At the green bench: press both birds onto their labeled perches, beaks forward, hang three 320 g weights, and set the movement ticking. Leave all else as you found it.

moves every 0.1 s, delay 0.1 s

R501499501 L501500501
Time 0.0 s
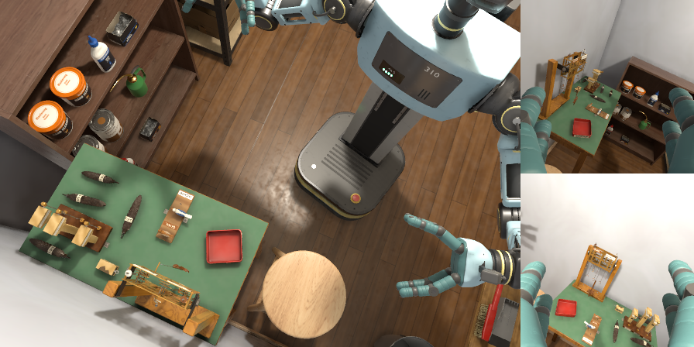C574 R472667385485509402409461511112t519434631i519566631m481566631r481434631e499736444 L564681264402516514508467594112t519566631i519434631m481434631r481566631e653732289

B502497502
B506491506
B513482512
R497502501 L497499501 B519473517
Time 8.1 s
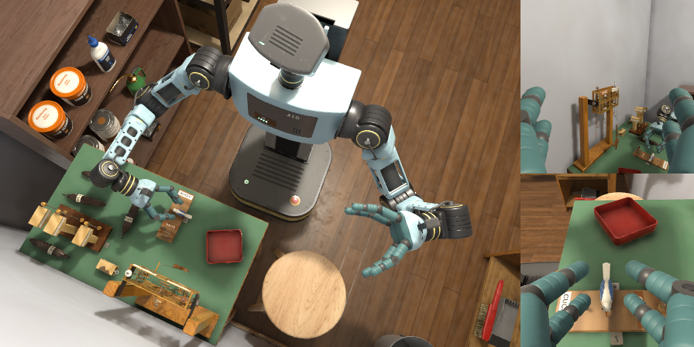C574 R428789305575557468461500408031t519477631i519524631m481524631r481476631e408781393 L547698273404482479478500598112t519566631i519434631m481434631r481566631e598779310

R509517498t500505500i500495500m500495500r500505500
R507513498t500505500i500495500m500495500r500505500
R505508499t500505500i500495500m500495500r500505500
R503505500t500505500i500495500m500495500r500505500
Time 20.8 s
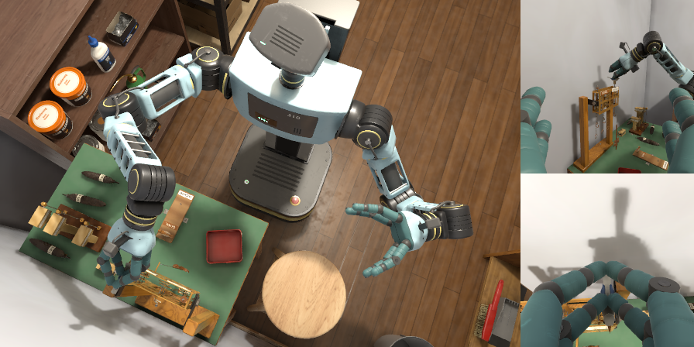C574 R424698253462557427410496544000t519493631i519505631m481507632r481494631e411710347 L548698273404482479478500598112t519566631i519434631m481434631r481566631e598779311

R499511501
R499513501
Rt500502499
hold
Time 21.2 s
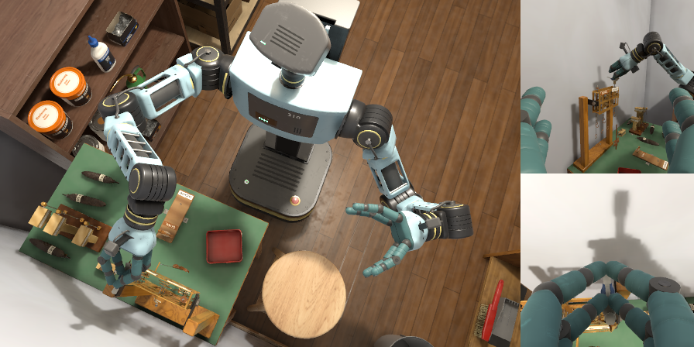C574 R424699254462557427410496544000t519493631i519505631m481508632r481494631e411711347 L548698273404482479478500598112t519566631i519434631m481434631r481566631e598779311

hold
R498500502t500500499i500499499m500495498r500503499
R499489504503499499500t500491500i500509500m500505499r500493500
R500482513503493495500t500482501i500520501m500516500r500483501
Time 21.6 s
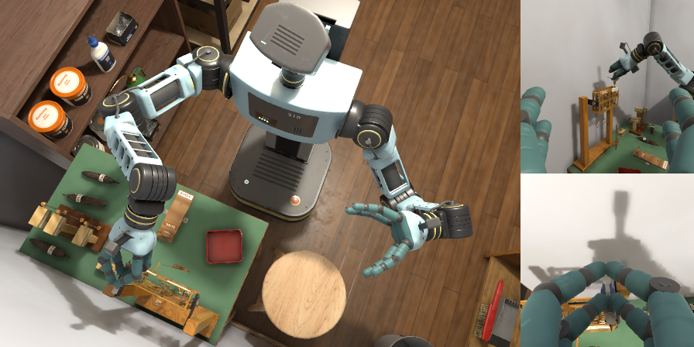C574 R424698254462558428410496544000t519492630i519506631m481508632r481493631e412710347 L548698272404482479478500598112t519566631i519434631m481434631r481566631e598780311

R502480525504485491500t500481501i500522501m500520500r500480500
R501494538506475487500i500516500
R498513545507467485500
R494535545507461485500
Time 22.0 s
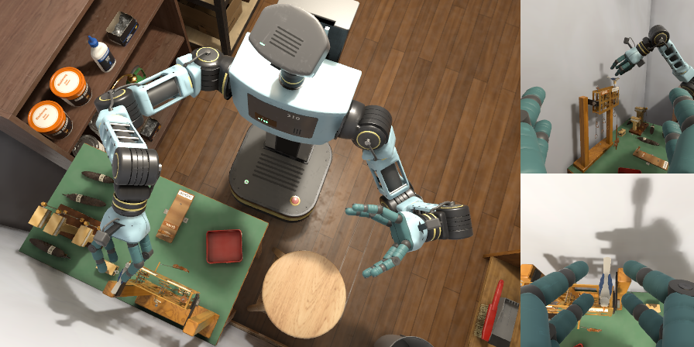C574 R425695262483565426403504525038t519473631i519526632m481526631r481475631e405712353 L548698273404482479478500598112t519566631i519434631m481434631r481566631e598779310

R491551540505459487500
R490562532503460490500
R491568526501462493500
R491571520499464495500
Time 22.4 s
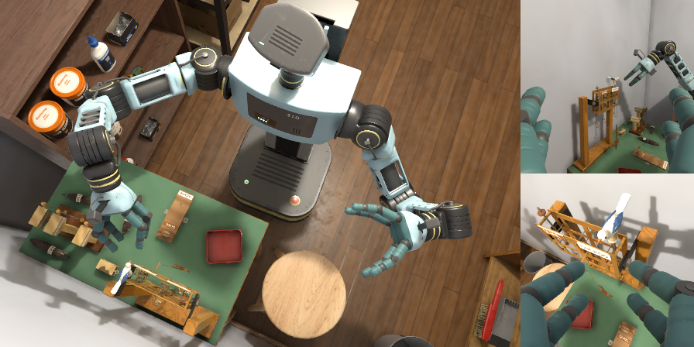C574 R423712275526568432404517479040t519471631i519528631m481528631r481472631e393730367 L547698273404482479478500598112t519566631i519434631m481434631r481566631e598779310

R491573516498466497500
R491575514496469499500
R491575513495471500500
R491574513493473500500
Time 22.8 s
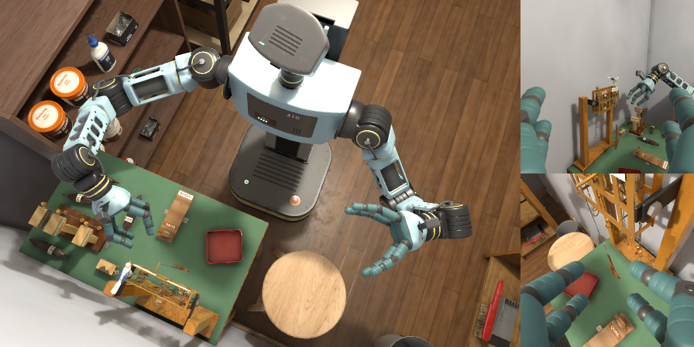C574 R421738281553565446420518443040t519471631i519528631m481528631r481472631e391743377 L547698272404482479478500598112t519566631i519434631m481434631r481566631e598779310

R492574513492474501500
R492573514491476501500
R493573516491477501500
R493573518490478501500
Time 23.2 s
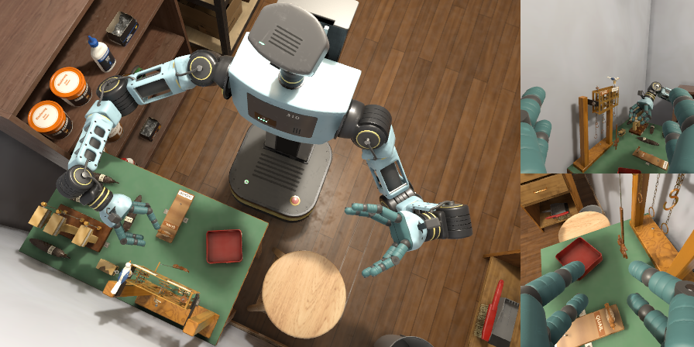C574 R418763285568560458441511420040t519471631i519528631m481528631r481472631e392752381 L547698273404482479478500598112t519566631i519434631m481434631r481566631e598779310

R494569518489480502500
R496548513492486502500
R499524507496493501500
hold
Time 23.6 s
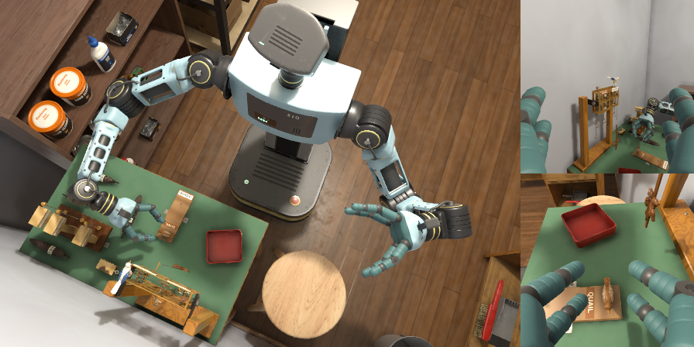C574 R416784290575557467459501409040t519471631i519528631m481528631r481472631e394759383 L547698273404482479478500598112t519566631i519434631m481434631r481566631e598779311

hold
hold
hold
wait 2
R501499500
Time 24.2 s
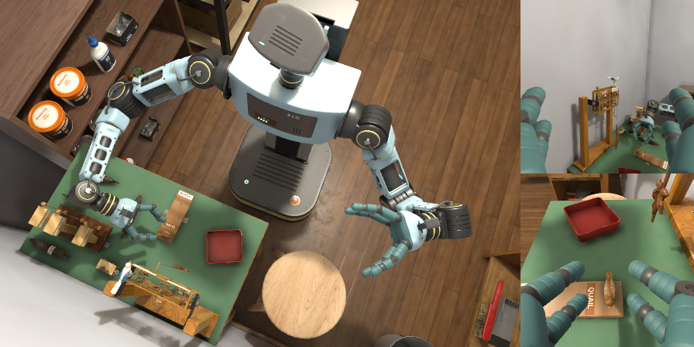C574 R416785291575557467460501408040t519471631i519528631m481528631r481472631e394759383 L547698273404482479478500598112t519566631i519434631m481434631r481566631e598779311

hold
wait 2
R503507498t500505500i500495500m500495500r500505500
R506515496
R509521495499499501500t500505500i500495500m500495500r500505500
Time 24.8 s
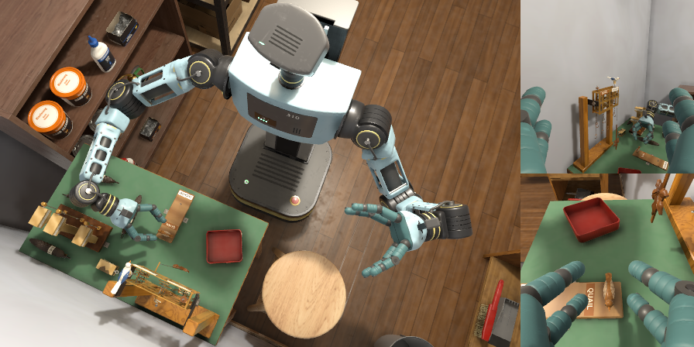C574 R417786290575557467460501408037t519474631i519526631m481527631r481474631e394760382 L547698273404482479478500598112t519566631i519434631m481434631r481566631e598779311

R510521495t500505500i500495500m500495500r500505500
R509517497t500505500i500495500m500495500r500505500
R508513498t500505500i500495500m500495500r500505500
R506508499t500505500i500495500m500495500r500505500
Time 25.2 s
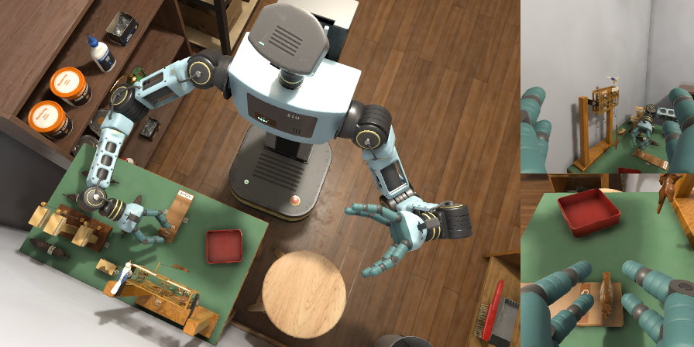C574 R420793288575557468461500408024t519480631i519520631m481521631r481480631e396762381 L547698272404482479478500598112t519566631i519434631m481434631r481566631e598779311

R504505499t500505500i500495500m500495500r500505500
Rt500505500i500495500m500495500r500505500
Rt500505500i500495500m500495500r500505500
Rt500505500i500495500m500495500r500505500
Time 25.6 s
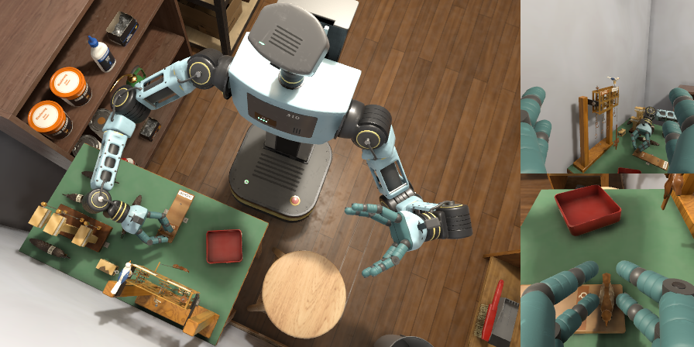C574 R421795288575558468461499408013t519486631i519515631m481515631r481485631e396763380 L547698273404482479478500598112t519566631i519434631m481434631r481566631e598779311

Rt500505500i500495500m500495500r500505500
Rt500505500i500495500m500499500r500500499
Rt500505500i500495500r500500499
Rt500505500i500495500m500500499
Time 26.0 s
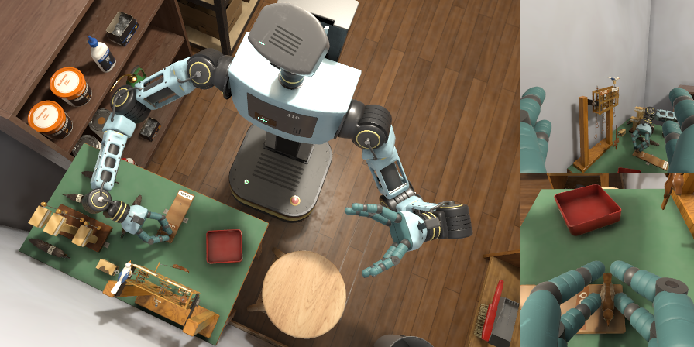C574 R421795288575558468461499408002t519492631i519509631m481514632r481486632e396763380 L547698273404482479478500598112t519566631i519434631m481434631r481566631e598779311

Rt500501499i500499499m500496498r500503499
Rt500503498i500494497m500490497r500508497
Rm500491497
Rt500507497i500490495m500487495r500513495
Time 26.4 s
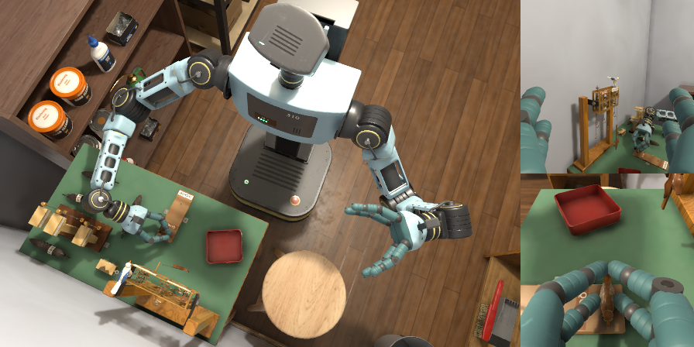C574 R421795288575558468461499408000t519494631i519507631m481512631r481487631e396763380 L547698273404482479478500598112t519566631i519434631m481434631r481566631e598779311

Rt500502499i500497499m500494498r500506498
R500498501
R500490501
R501479500501501500500
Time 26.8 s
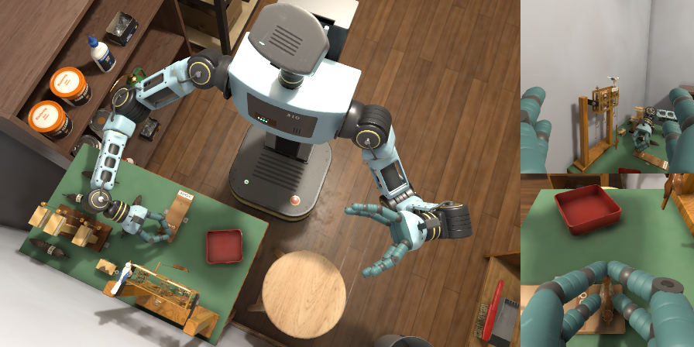C574 R421795288575558468461499408000t519494631i519507631m481512631r481487631e396763380 L547698273404482479478500598112t519566631i519434631m481434631r481566631e598779311

R506464496503505501500
R512452492505509503500
R520443487507514505500
R524437485508518506500
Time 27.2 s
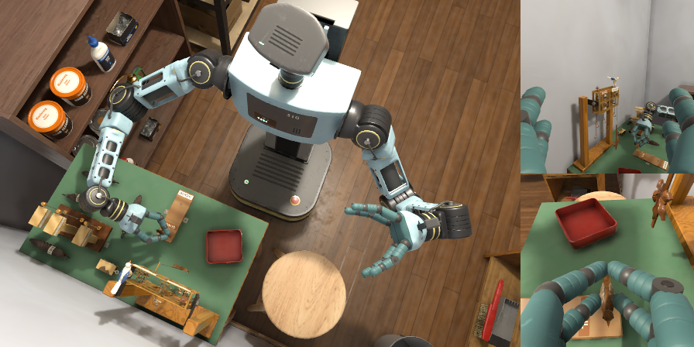C574 R423782286572561465455502411000t519494630i519507631m481512631r481487631e394758380 L547698273404482479478500598112t519566631i519434631m481434631r481566631e598779311

R527435485508521505500
R528434487507523505500
R530434488505525504500
R530434489504526504500
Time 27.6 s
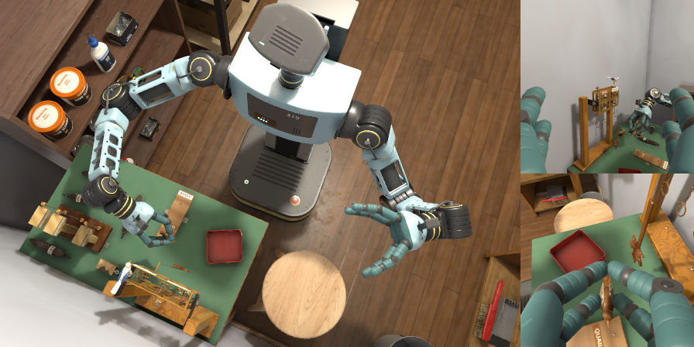C574 R432760280557569455434506425000t519494630i519507631m481512631r481487631e393749375 L547698272404482479478500598112t519566631i519434631m481434631r481566631e598779311

R531434490502528503500
R532435491501529503500
R532435491499530503500
R532435490497531503500
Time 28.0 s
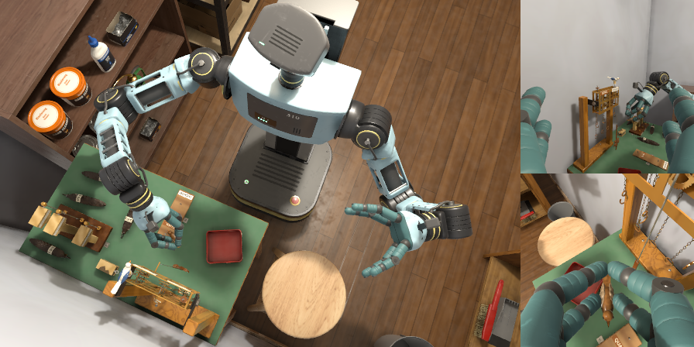C574 R442738276536573442413504451000t519494630i519507631m481512631r481487631e395738363 L547698272404482479478500598112t519566631i519434631m481434631r481566631e598779311

R532436488495533502500
R532436487493534502500
R532437486491536502500
R533437486489537502500
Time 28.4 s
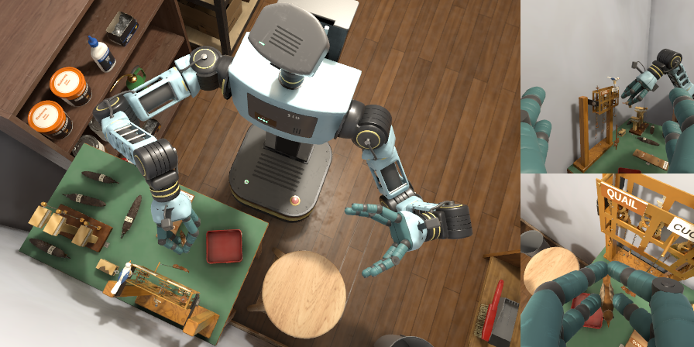C574 R453716271508571430401500488000t519494630i519507631m481512631r481487631e406721349 L547698272404482479478500598112t519566631i519434631m481434631r481566631e598779311

R534439487487538502500e556439472
R532443489486537502500e559436484
R522461493489527501500e543453495
R510479498
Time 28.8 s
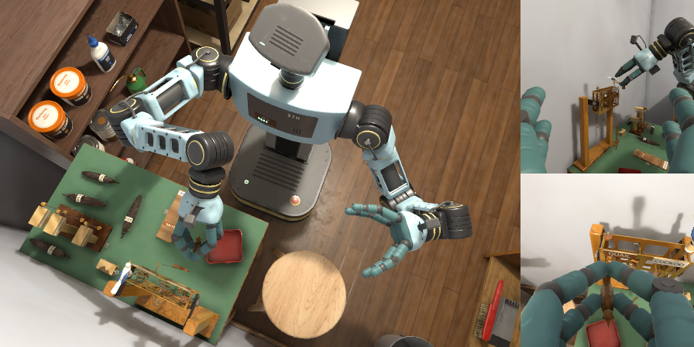C574 R464695266473560425405499532000t519494630i519507631m481512631r481487631e425700342 L547698272404482479478500598112t519566631i519434631m481434631r481566631e598779311

hold
hold
hold
R500500501
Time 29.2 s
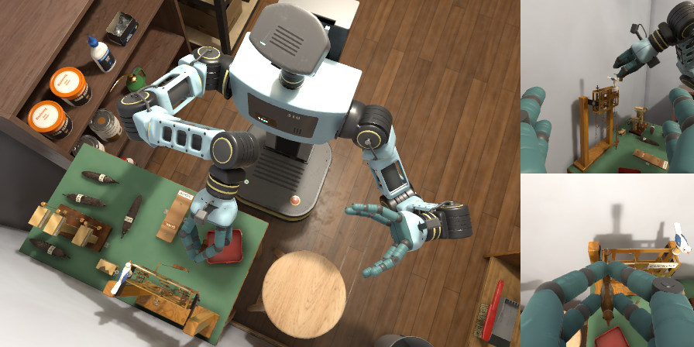C574 R465692266468557425408500539000t519494630i519507631m481512631r481487631e426699342 L547698272404482479478500598112t519566631i519434631m481434631r481566631e598779311

hold
hold
R499501502
hold
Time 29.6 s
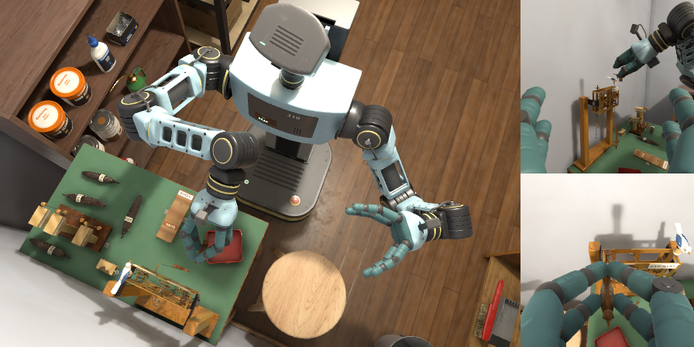C574 R465692266468557425408500539000t519494630i519507631m481512631r481487631e426699342 L548698272404482479478500598112t519566631i519434631m481434631r481566631e598779311

hold
hold
R493501486500500501500
R486503471500501501500
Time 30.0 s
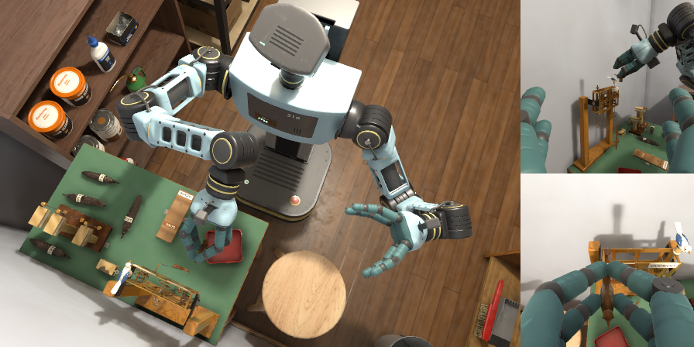C574 R465692265468557425408500539000t519494630i519507631m481512631r481487631e426699342 L547698273404482479478500598112t519566631i519434631m481434631r481566631e598779311

R480504459500501501500
R479505456500501501500
R479504456
R480504459499501502500
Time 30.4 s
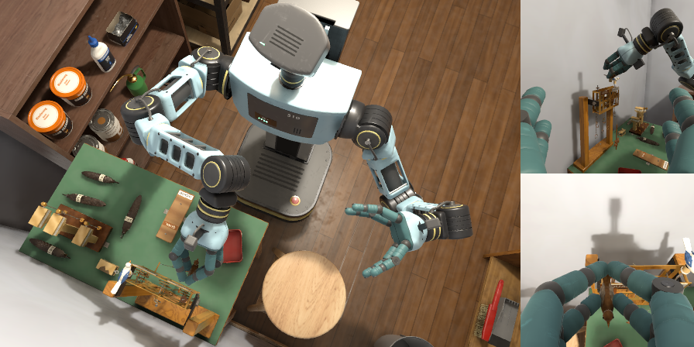C574 R459694251466558426409499540000t519494630i519507631m481512631r481487631e431700339 L547698272404482479478500598112t519566631i519434631m481434631r481566631e598779311

R484506470
R490507483
R495506494
R498505500
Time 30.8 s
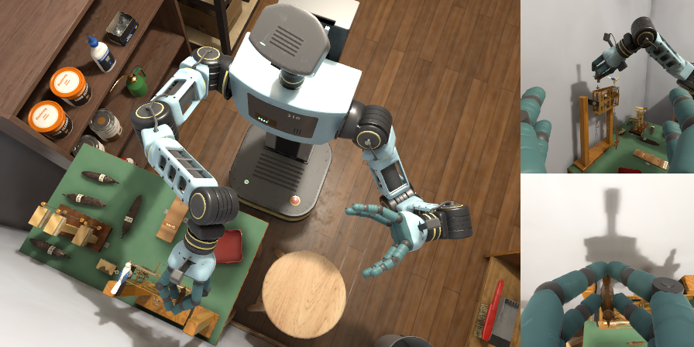C574 R454696241465557426409497541000t519494630i519507631m481512631r481487631e434702337 L547698272404482479478500598112t519566631i519434631m481434631r481566631e598779311

hold
hold
hold
hold
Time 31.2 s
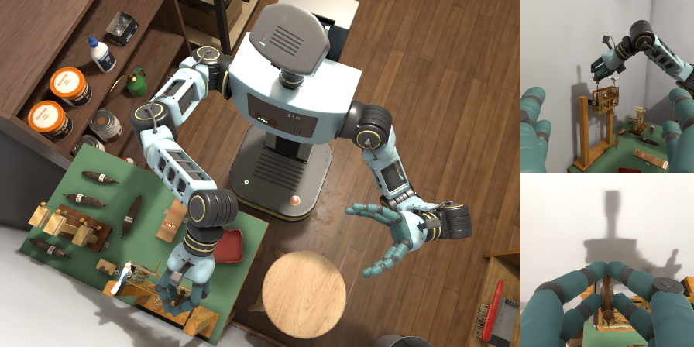C574 R454697241465557425409497541000t519494630i519507631m481512631r481487631e433702336 L547698272404482479478500598112t519566631i519434631m481434631r481566631e598779311

hold
R499499502
R498499502
hold
hold
R499499502
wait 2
R501500501502500502500
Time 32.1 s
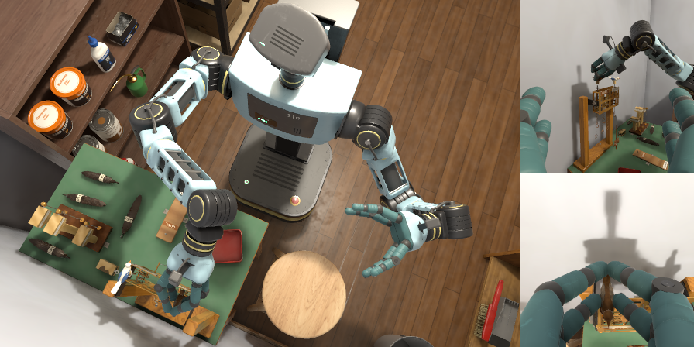C574 R454697241465557425409497541000t519494630i519507631m481512631r481487631e433702337 L547698272404482479478500598112t519566631i519434631m481434631r481566631e598779311

R502500500505501504500
R502501500504501504500
R501502501
hold
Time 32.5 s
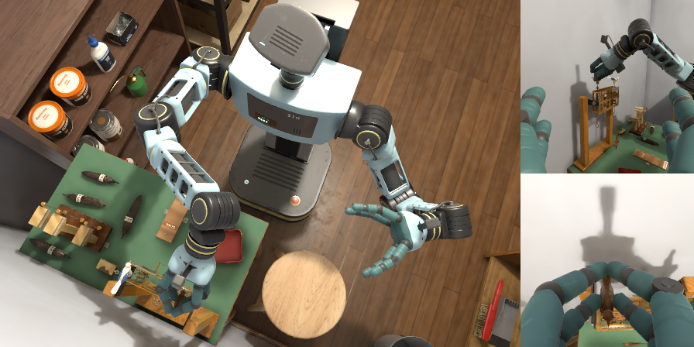C574 R455697241462558428409492542000t519494630i519507631m481512631r481487631e436701336 L548698272404482479478500598112t519566631i519434631m481434631r481566631e598779311

hold
hold
hold
hold
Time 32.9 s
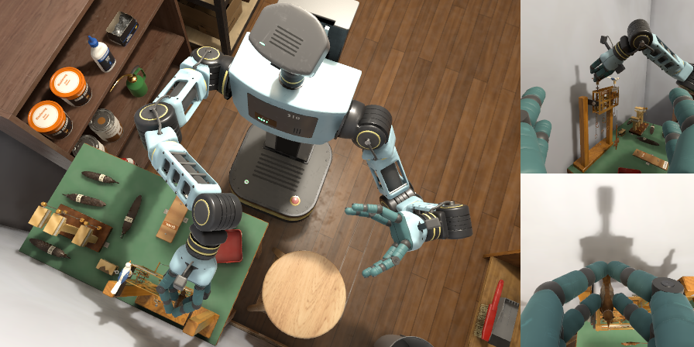C574 R454698241462558428409492542000t519494630i519507631m481512631r481487631e436701336 L547698272404482479478500598112t519566631i519434631m481434631r481566631e598779311

hold
R500500501
R500501501
R500502502
R499502502
R499503502
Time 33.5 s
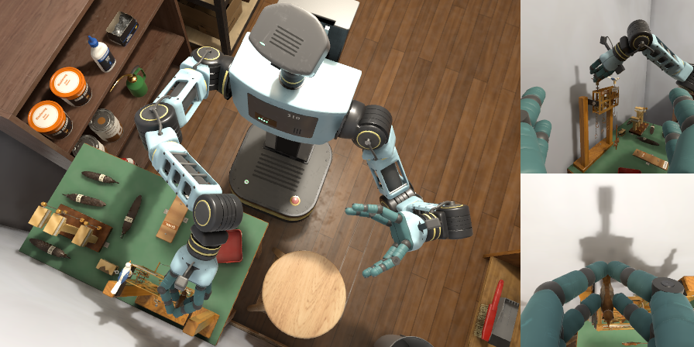C574 R455698241462558428409492542000t519494630i519507631m481512631r481487631e436702336 L547698272404482479478500598112t519566631i519434631m481434631r481566631e598779311

R499503502
R499504502
R499504502
R499504502
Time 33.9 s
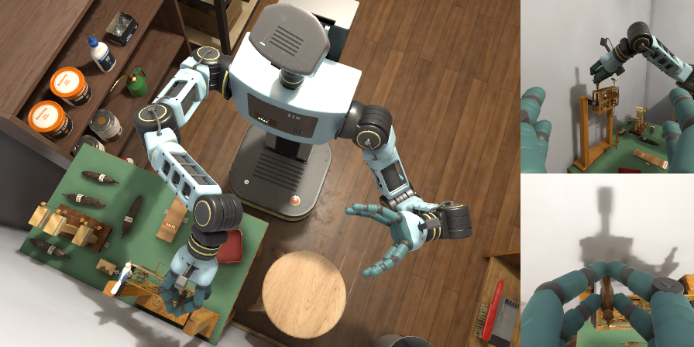C574 R454700241462558428409492542000t519494630i519507631m481512631r481487631e435702336 L547698272404482479478500598112t519566631i519434631m481434631r481566631e598779311

hold
hold
hold
R500499501
R500498501t500498500i500500499m500497498r500503499
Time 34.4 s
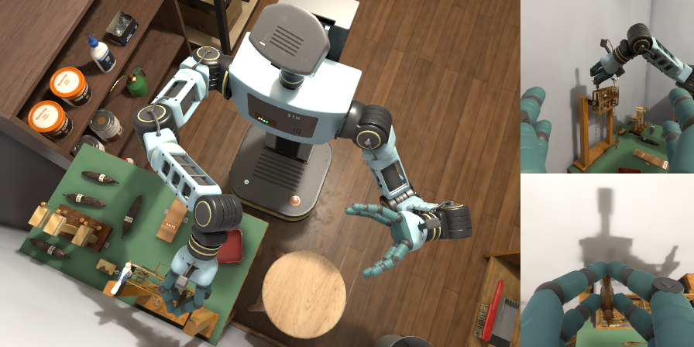C574 R454701241462558428409492542000t519494630i519507631m481512631r481487631e435703336 L547698272404482479478500598112t519566631i519434631m481434631r481566631e598779311

R500496501t500492500i500507500m500502499r500498499
R499495502t500488501i500511501m500506500r500495500
R499493501m500506500r500495500
R499492501
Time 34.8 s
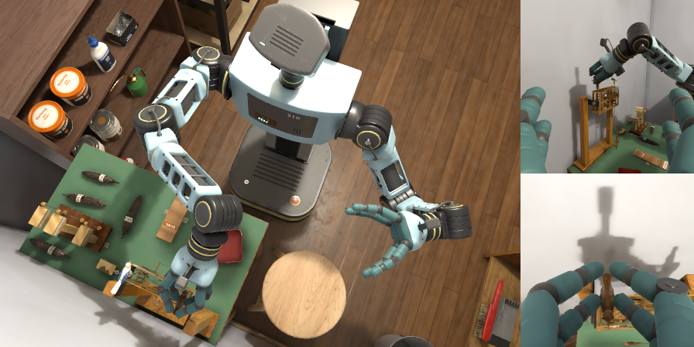C574 R454699241462558428409492542013t519485631i519514631m481515631r481484631e436702336 L547698272404482479478500598112t519566631i519434631m481434631r481566631e598779311

R499491501t500498500i500503500m500502500
R499491501
hold
hold
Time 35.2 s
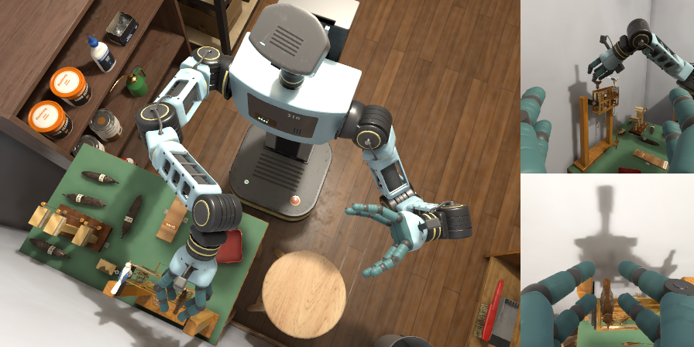C574 R454696240462558428409492542020t519482631i519518631m481519631r481481631e437701336 L547698272404482479478500598112t519566631i519434631m481434631r481566631e598779311

hold
hold
Rt500506500i500495500m500495500r500505500
R500500502
R499501502t500506500i500495500m500495500r500505500
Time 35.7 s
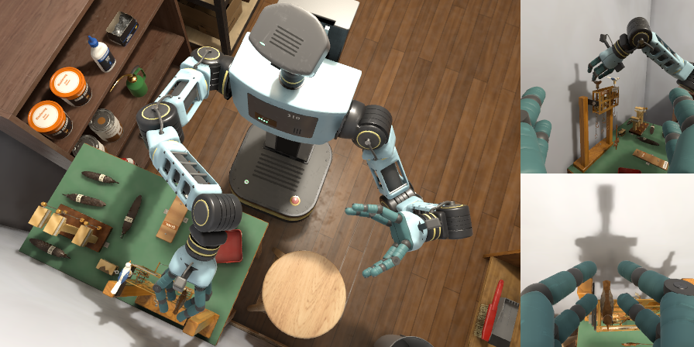C574 R455696240462558428409492542012t519487631i519515631m481515631r481485631e437701336 L547698272404482479478500598112t519566631i519434631m481434631r481566631e598779311

R499502502t500506500i500495500m500495500r500505500
R499502502t500506500i500495500m500495500r500505500
R499502502t500506500i500495500m500495500r500505500
R499502502t500505500i500495500m500495500r500505500
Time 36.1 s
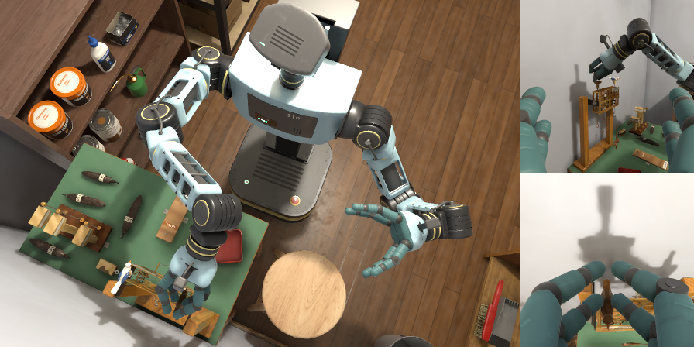C574 R454697240462558428409492542002t519493631i519510631m481510631r481490631e437701336 L547698272404482479478500598112t519566631i519434631m481434631r481566631e598779311

R499503502i500495500m500495500r500505500
R499503502i500495500m500495500r500505500
R500504501t500509496i500487494m500488495r500511495
R500504501t500505498i500494497m500495498r500505498
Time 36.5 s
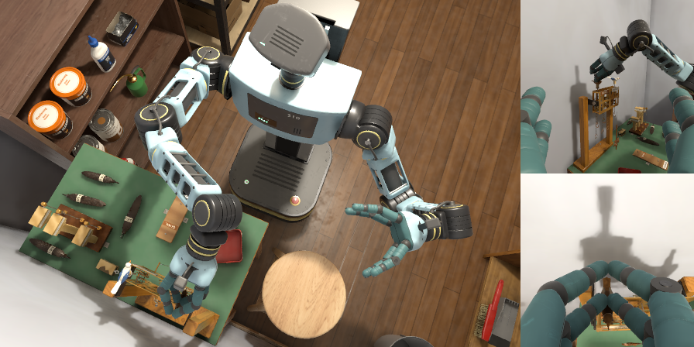C574 R454698240462558428409492542000t519495632i519507632m481506632r481493631e436701336 L547698272404482479478500598112t519566631i519434631m481434631r481566631e598779311

R499505501t500506498i500494497m500495497
R499506501
R499508501r500505498
R499509501501500500500t500504498r500504498
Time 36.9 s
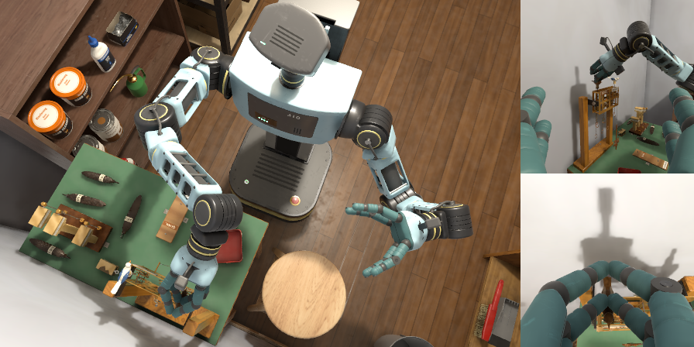C574 R455699240462557428409492542000t519496632i519508632m481507631r481494631e436702336 L548698273404482479478500598112t519566631i519434631m481434631r481566631e598779311

R499510501i500494497r500504498
R498511500
R498512500m500494498
Rt500503498
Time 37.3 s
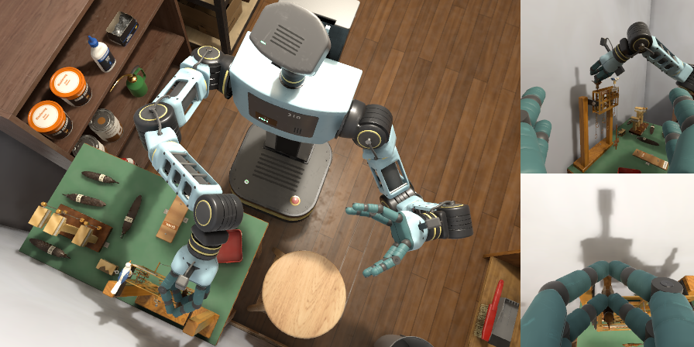C574 R455699241462557427409492542000t519496631i519508631m481507631r481493630e435702336 L548698273404482479478500598112t519566631i519434631m481434631r481566631e598779311

hold
Ri500495498r500505499
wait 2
R499500501t500501499i500497498m500496498r500503499
R498488504t500491500i500506499m500504499r500495500
R492479512503499498500t500482500i500515500m500513500r500486501
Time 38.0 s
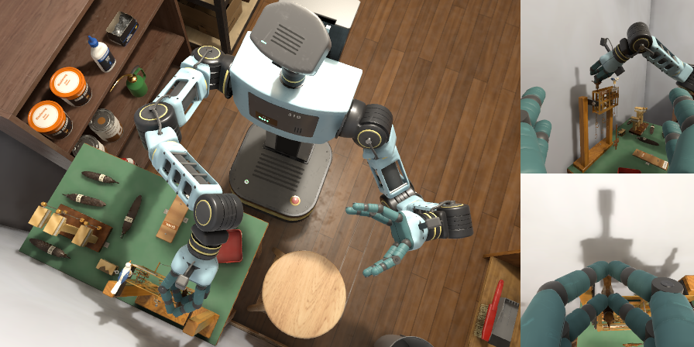C574 R455699241462558428409492542000t519495631i519508631m481508631r481493630e436702336 L548698273404482479478500598112t519566631i519434631m481434631r481566631e598779311

R483472524505497496500t500480500i500518500m500516500r500483500
R471477538508495493500
R460488548510492491500t500494500i500507500r500493500
R453500553512491490500t500499500r500497500
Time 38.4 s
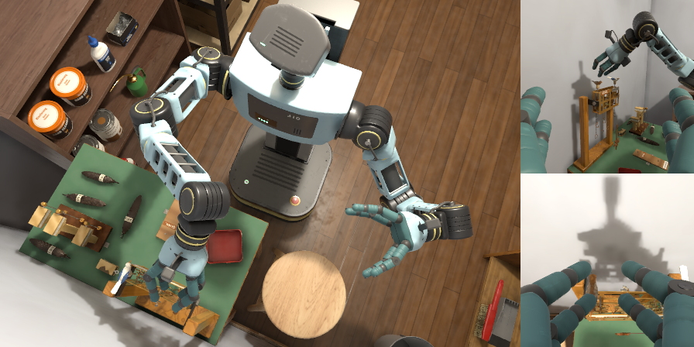C574 R447691251470566431407495536035t519474631i519525631m481523631r481477631e428699341 L548698273404482479478500598112t519566631i519434631m481434631r481566631e598779311

R450508554513491489500
R452517553513492490500t500501500e453521527
R453525550513493491500i500499500e456522530
R455536544514495492500t500501500e460522533
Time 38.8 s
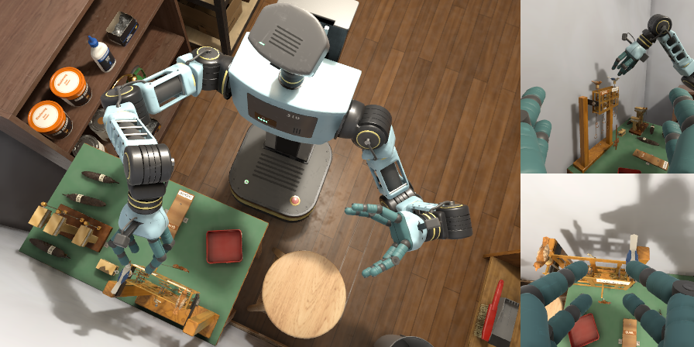C574 R432695267483577438404501527034t519475631i519525631m481524631r481476631e410705351 L547698272404482479478500598112t519566631i519434631m481434631r481566631e598779310

R457544538515496492500
R460552531515497493500
R463557525515498494500
R466561521515499495500
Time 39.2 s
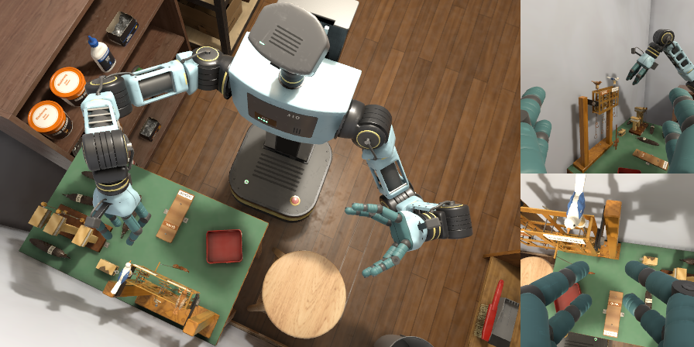C574 R417710279493587451403505523033t519476631i519524631m481524631r481476631e399714362 L547698273404482479478500598112t519566631i519434631m481434631r481566631e598779311

R469563518515500495500
R472565516514501496500
R474565515514502497500
R476566515513502497500
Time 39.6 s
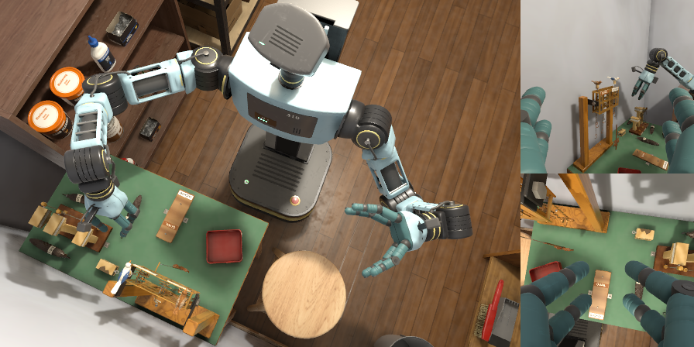C574 R407733285498594466403506524033t519476631i519524631m481524631r481476631e394723368 L547698273404482479478500598112t519566631i519434631m481434631r481566631e598779311

R477566514513503498500
R479567514513503498500
R480567515513503499500
R481567516512503499500
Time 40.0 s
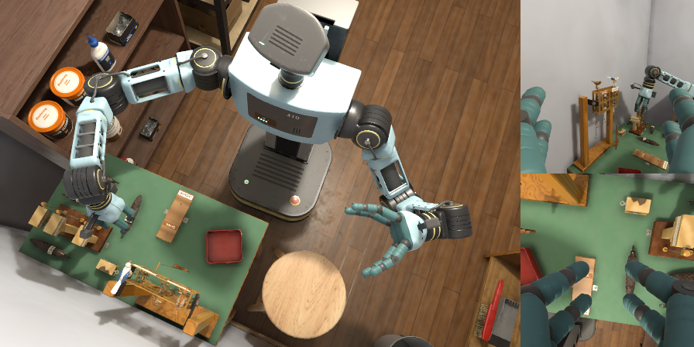C574 R399756290500598482404505528033t519476631i519524631m481524631r481476631e392731372 L547698273404482479478500598112t519566631i519434631m481434631r481566631e598779311

R482567516512503500500
R483567517511504500500
R484564516510504500500
R489544512507502500500
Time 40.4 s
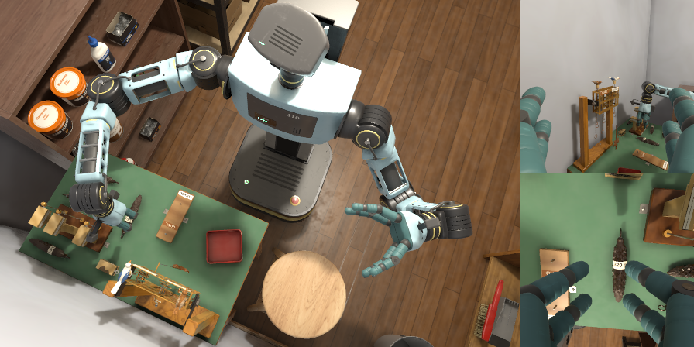C574 R392783296500600497406501533033t519476631i519524631m481524631r481476631e391738374 L547698273404482479478500598112t519566631i519434631m481434631r481566631e598779311

R495522507
hold
hold
hold
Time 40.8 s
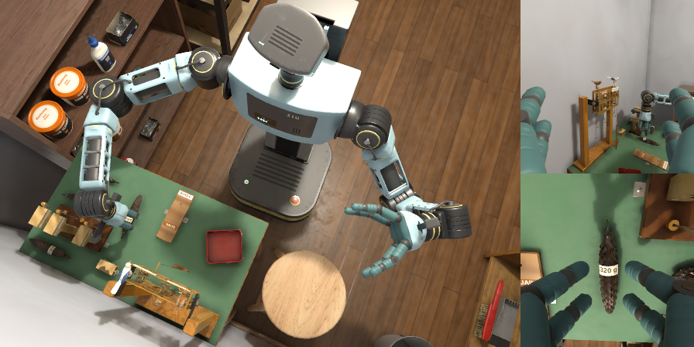C574 R390789298500600501406500533033t519476631i519524631m481524631r481476631e391739374 L547698273404482479478500598112t519566631i519434631m481434631r481566631e598779311

hold
hold
R501499500
hold
R501499500
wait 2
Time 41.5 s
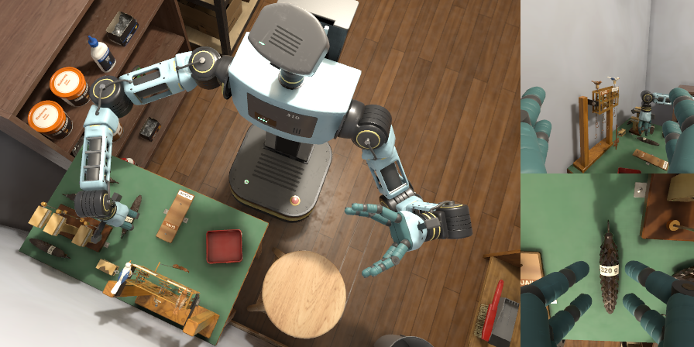C574 R390789298500600501406500533033t519476631i519524631m481524631r481476631e391739374 L547698273404482479478500598112t519566631i519434631m481434631r481566631e598779311

R507509496t500498500i500502500m500502500r500498500
R514518492
R516522491
R513520494499499500500
R507516498
